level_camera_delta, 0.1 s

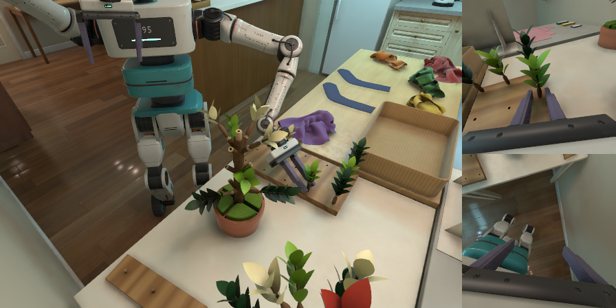R -364 266 784, -18 98 7, -88 -12 -46, 128. L 252 646 582, 54 53 -65, -78 0 -63, 32. Base. Camera 694, -1 65 76, 100 2 0

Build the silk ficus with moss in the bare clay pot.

R500500500 L501500500500500500468
